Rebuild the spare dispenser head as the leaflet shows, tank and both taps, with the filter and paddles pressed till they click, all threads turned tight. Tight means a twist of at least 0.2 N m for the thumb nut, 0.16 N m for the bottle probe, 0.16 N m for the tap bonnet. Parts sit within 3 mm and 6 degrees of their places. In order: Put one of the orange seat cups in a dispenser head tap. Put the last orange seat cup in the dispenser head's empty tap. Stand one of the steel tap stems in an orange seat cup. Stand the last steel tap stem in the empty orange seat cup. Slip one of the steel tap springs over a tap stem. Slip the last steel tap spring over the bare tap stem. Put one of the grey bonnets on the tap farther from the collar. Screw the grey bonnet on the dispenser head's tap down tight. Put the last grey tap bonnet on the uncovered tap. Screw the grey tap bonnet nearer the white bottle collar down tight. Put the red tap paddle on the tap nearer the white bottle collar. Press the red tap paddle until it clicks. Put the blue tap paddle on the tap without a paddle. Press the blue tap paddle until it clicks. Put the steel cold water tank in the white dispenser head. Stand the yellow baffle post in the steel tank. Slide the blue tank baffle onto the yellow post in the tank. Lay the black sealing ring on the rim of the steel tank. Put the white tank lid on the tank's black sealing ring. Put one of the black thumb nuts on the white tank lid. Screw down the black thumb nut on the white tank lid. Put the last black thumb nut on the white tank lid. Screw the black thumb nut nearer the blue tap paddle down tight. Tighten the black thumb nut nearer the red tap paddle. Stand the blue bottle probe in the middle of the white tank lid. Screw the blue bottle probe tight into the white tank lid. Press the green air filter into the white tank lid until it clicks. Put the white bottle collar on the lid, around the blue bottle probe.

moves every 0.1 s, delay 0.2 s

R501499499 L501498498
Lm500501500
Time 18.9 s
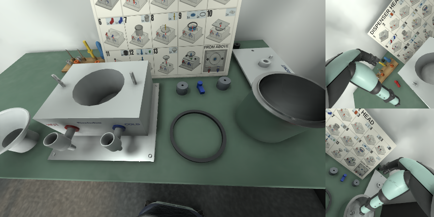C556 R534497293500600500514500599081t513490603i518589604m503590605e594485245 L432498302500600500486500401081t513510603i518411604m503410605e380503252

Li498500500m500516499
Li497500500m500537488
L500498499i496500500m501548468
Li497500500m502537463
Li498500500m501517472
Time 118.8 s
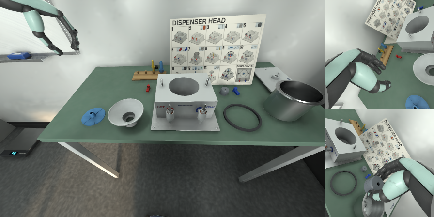C548 R586521308500600500461500592029t513518604i520559605m506560605e623520235 L435525330500600500445500416026t512480604i521442606m505442606e379521267

R472499501500481500500
R469503502500481500500
R467506502500481500500
R465509502500481501500 L500499499
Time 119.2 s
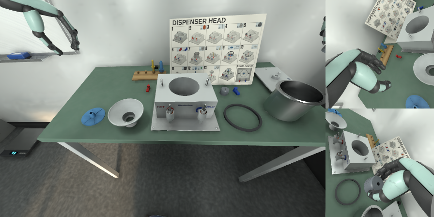C548 R575521309501600500437501577029t513518604i520559605m506560605e620521243 L435525330500600500445500416026t512480604i521442606m505441606e379521267

R463511503500481501500
R463514503501481500500t500514497i499494499
R463516502501481500500
R464518502500482501500
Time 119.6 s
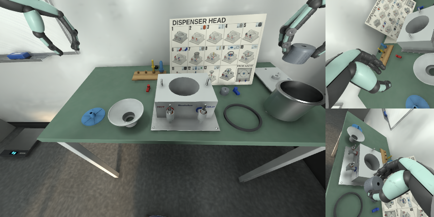C548 R559526310500600500417501555029t513518604i520559605m506560605e615525254 L435525330500600500445500416026t512480604i521442606m505441606e379521267

R465520502500482501500
R466522502500481501500
R469524502500481500500
R473525502500481500500
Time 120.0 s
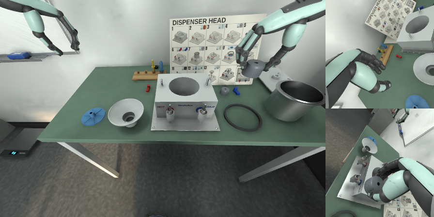C548 R543535312500600500404500529029t513518604i520559605m506560605e608531265 L435525330500600500445500416026t512480604i521442606m505441606e379521267

R477526501500481501500
R481527500500482501500
R486527500501484500500
R492524500501488500500
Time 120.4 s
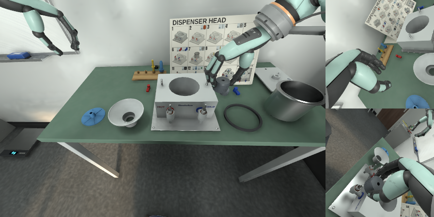C548 R531547313500600500400500500029t513518604i520559605m506560605e600539272 L435525330500600500445500416026t512480604i521442606m505442606e379521267

R496518499500493500500
R499509498500497500500
hold
hold
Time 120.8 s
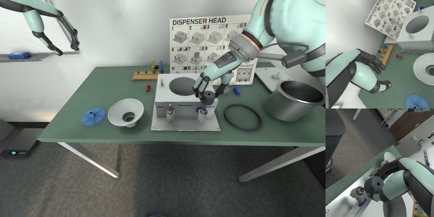C548 R528557313500600500401500485029t513518604i520559605m506560605e597545274 L435525329500600500445500416026t512480604i521442606m505441606e379521267

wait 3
R501499499
hold
hold
R502502499
R502505499
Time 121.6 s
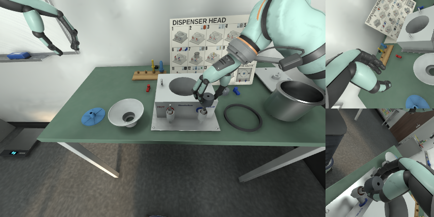C548 R528557313500600500401500485029t513518604i520559605m506560605e598545274 L435525330500600500445500416026t512480604i521442606m505441606e379521267

R502504499
R501503499
R500507499
R500511499
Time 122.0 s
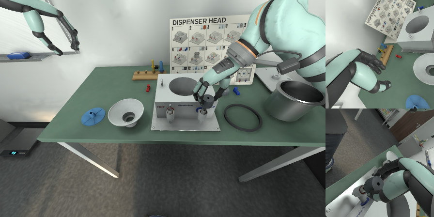C548 R528560313500600500401500484029t513518604i520559605m506560605e598547274 L435525330500600500445500416026t512480604i521442606m505441606e379521267

R501512499
R501511498
R500506498
Rt502514497
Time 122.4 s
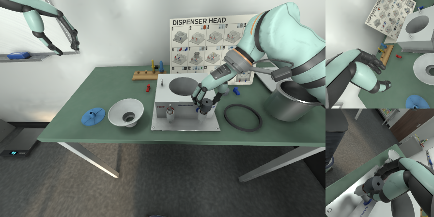C548 R528565313500600500401500485029t513518604i520559605m506560605e599551273 L435525330500600500445500416026t512480604i521442606m505441606e379521267

hold
hold
R501502499
R501505500
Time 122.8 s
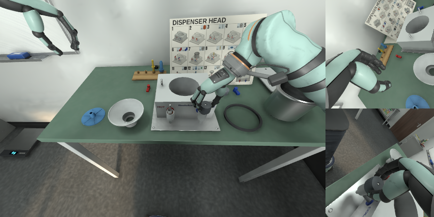C548 R528566313500600500401500484029t513518604i520559605m506560605e599551273 L435525330500600500445500416026t512480604i521442606m505441606e379521267

R500505500
R500504499500503500500
R500501499500522500500
R501499499500543500500
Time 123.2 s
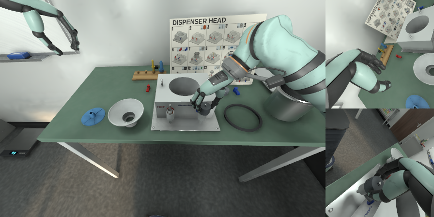C548 R528569314500600500401500485029t514518604i520559605m506560605e599553273 L435525330500600500445500416026t512480604i521442606m505441606e379521267

R501499499500552500500e521494483
R501499499500553500500
R501499499501553500500
R500500499501554500500e499476502
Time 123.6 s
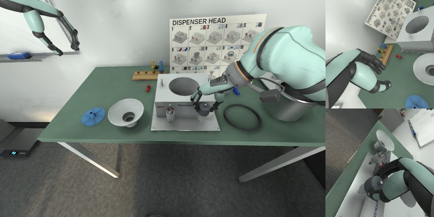C548 R528569314501600499412501547029t514518604i520559605m506560605e607549267 L435525330500600500445500416026t512480604i521442606m505441606e379521267

R500499499500554500500
R501499499500553500500
R501499499501553500500
R500499499500553499500
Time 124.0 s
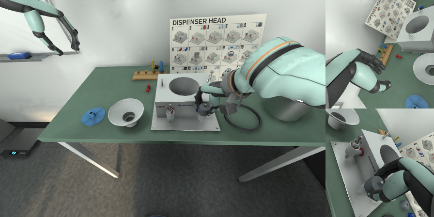C548 R528569314500600499474501596029t513518604i520559605m506560605e603535269 L435525330500600500445500416026t512480604i521442606m505441606e379521267

R500499499500554499500
R500498499500550499500t501510498i499495499m499495499
R501498499500532499500t501504500i500498500m500498500
R501498499500509499500t500499500i500501500m500501500
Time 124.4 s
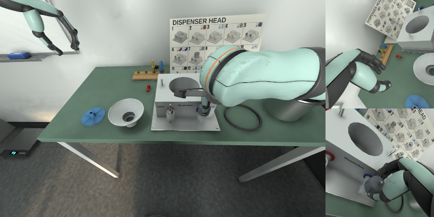C548 R528569314499600500552500586029t513518604i520559605m506560605e586515275 L435525330500600500445500416026t512480604i521442606m505442606e379521267

R501499498500480500500t501499500i500501500e519523500
R501499498500457501500t501499500i500502500m500502500
R502499498500448500500t500498500i500502500m500502500
R501499498500445500500t500495500i500506500m500505500
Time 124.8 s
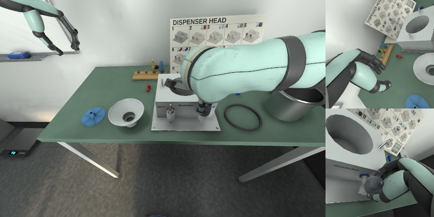C548 R528569314500600500548500588032t513516604i520561606m506562605e592522274 L436525330500600500445500416026t512480604i521442606m505441606e379521267

R500499499500445501500t500496500e533552484
R501499500501445501500t500497500
R502499500501445501500i500501500m500501500
R501498499500446501500
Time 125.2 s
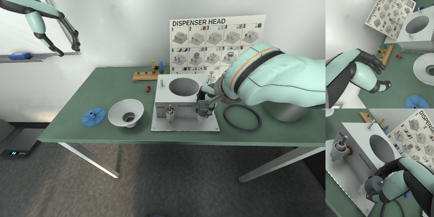C548 R528569314501600499468501595041t513513605i520566606m506566605e606542268 L435525330500600500445500416026t512480604i521442606m505441606e379521267

R501498499500446501500e494527504
R500499500500446501500t500504500i500497500m500497500
R500499500500445501500t500505500i500495500m500495500
R500498499500449501500t500505500i500494500
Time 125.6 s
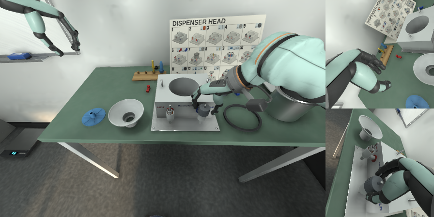C548 R528569314501600500409501541042t513512605i520567606m506567605e605552269 L435525330500600500445500416026t512480604i521442606m505441606e379521267

R499498499500470501500t500505500i500494500m500495500
R500498499500495500500t499504500i500494500m500495500
R501498498500522499500t499499500i500499500m500495500
R501498498500543499500m500498500e519500486
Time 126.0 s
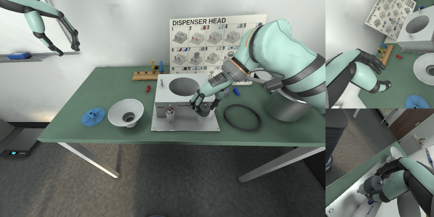C548 R528569314499600500401499485032t513516605i520561606m505561605e599553273 L435525330500600500445500416026t512480604i521442606m505441606e379521266

R501498499500552500500t502506499i499496499
R501498499500554501500t503513498i499493499m500496499
R501498499500554501500t502516497i499491498m499493498
R501498499501554500500t501514497m499493497e499476501
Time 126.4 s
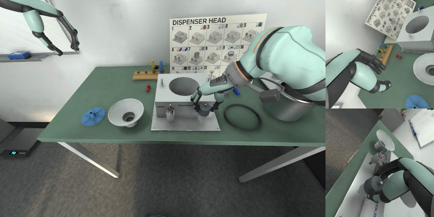C548 R528569314501600500411501546031t512516605i520560606m506560606e607548267 L435525329500600500445500416026t512480604i521442606m505441606e379521267

R500498499501554500500
R500498499501554500500
R500498499501553500500
R500498499501553500500
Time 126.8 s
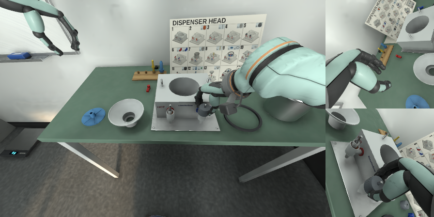C548 R528569314500600499474501596029t511518604i521559606m505559605e603535270 L435525330500600500445500416026t512480604i521442606m505441606e379521267

R500498499500554499500
R500497499500550499500t502510498i499494499m500496499
R501497498501532499500t501503500i500498500m500498500
R501497498501509499500t500499500i500501500m500501500
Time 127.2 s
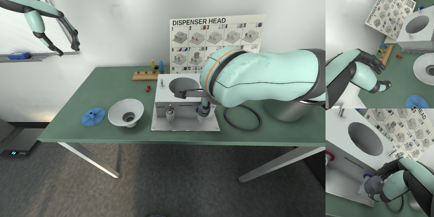C548 R528569314499600499551501586029t511518604i521559605m505559605e586515275 L435525330500600500445500416026t512480604i521442606m505441606e379521267

R500498499500480500500t500498500i500501500
R500498499499457500500t501498500i500502500m500502500e538547498
R501498498500448500500t500498500i500502500m500502500
R502499498500446501500t501495500i500507500m500505500
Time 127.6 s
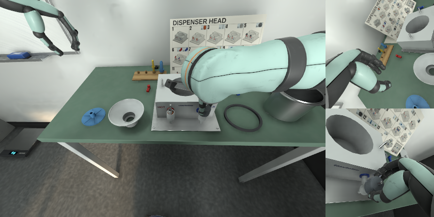C548 R528569314500600500547500588032t510516604i521560606m504562605e592521274 L436525330500600500445500416026t512480604i521442606m505441606e379521267

R501499499500446501500t501496500i499506500
R501499499501446501500m501503500
R501499499501445501500t501499500i499501500
R501499500500445501500t501500500
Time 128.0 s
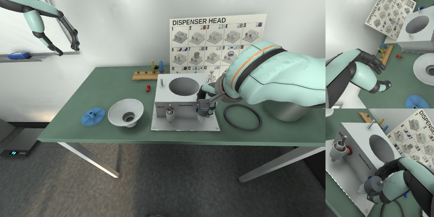C548 R528569314501600499468501595042t511512604i521566606m505566605e606541268 L435525330500600500445500416026t512480604i521442606m505441606e379521267

R501499500500446501500
R500499500500446501500t501504500i500497500m500497500e485522511
R500499499499446501500t500505500i500494500m500495500
R499499499499450501500t500505500m500495500
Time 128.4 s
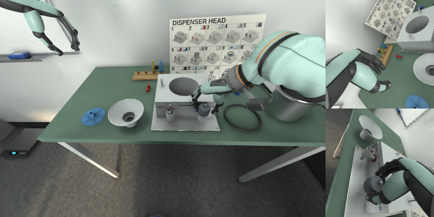C548 R528569314501600500409501541042t512512604i520567606m505566605e605552268 L435525330500600500445500416026t512480604i521442606m505442606e379521267

R499498499500470501500t500504500i500493500m500495500
R500499498500494500500t500504500i500493500m500495500
R501499498500522499500t500499500i500493500m500495500
R501499499500544499500t500501500i500497499m500499500
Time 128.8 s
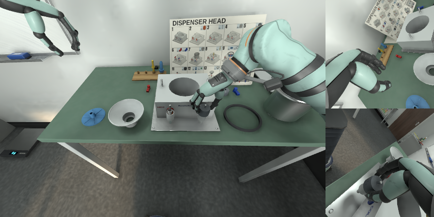C548 R528569314499600500401499485032t513516605i520560606m505561605e599553273 L435525330500600500445500416026t512480604i521442606m505441606e379521267

R501499499500552500500t501507499i499495499m500497499e521494484
R502499499500554500500t502513498i499494498m500495498
R501499499501554500500t502515497i499492498m499493497
R501499499501554500500e499476501
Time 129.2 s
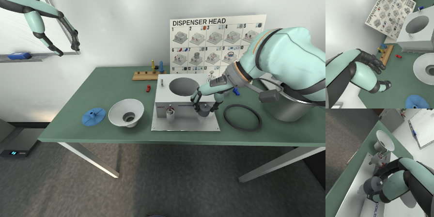C548 R528569314501600499411501546030t512516605i520558606m506560606e607549267 L435525330500600500445500416026t512480604i521442606m505441606e379521267

R501498499500554500500
R501498499500554500500i498492498m500493498
R501498499501554500500
R500498498501554500500
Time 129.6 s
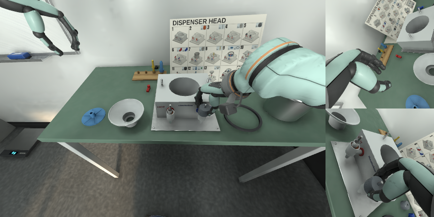C548 R528569314500600499473501596029t512518604i521558606m505560605e603535270 L435525330500600500445500416026t512480604i521442606m505441606e379521267

R500498498501553499500
R500498498501550499500
R501497498501532499500
hold
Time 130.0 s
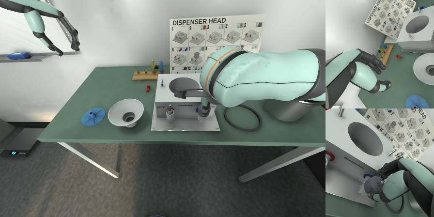C548 R528569314499600500551501586029t512518604i520558606m505560605e586515275 L435525330500600500445500416026t512480604i521442606m505441606e379521267

hold
hold
R500498498500501500500t502510498i499494498m500495498
R500498499500498500500t500503500i500498500m500498500
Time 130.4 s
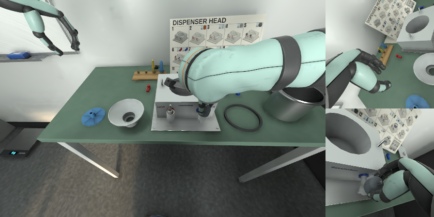C548 R528569314500600500566500575029t512517604i520558606m505560605e583512275 L436525330500600500445500416026t512480604i521442606m505441606e379521267

R500498498500478500500t500499500i500501500m500501500e520524500
R500498498500457500500t500499500i500501500m500501500
R501499499500448501500t500498500i500501500m500501500
R502499499500446501500t499497500i500502500m500502500e539557487
